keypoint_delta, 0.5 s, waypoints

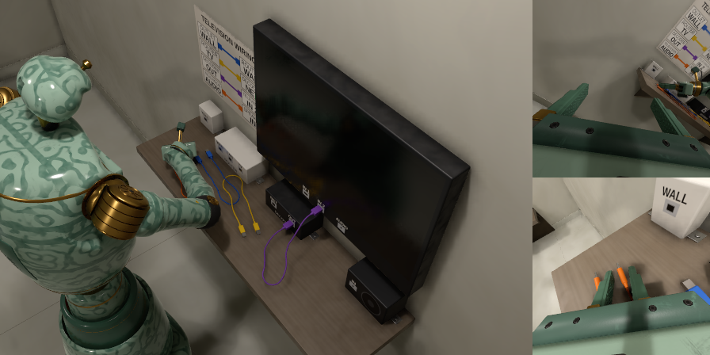R -316 1353 1327, -14 61 78, 98 0 18, 27. L -695 1371 1306, 77 7 64, 61 -38 -69, 110. Base. Camera 2169, -1 75 66, 100 1 0

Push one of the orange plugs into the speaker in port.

R500490499526501505474501496 L500500500 B500500500
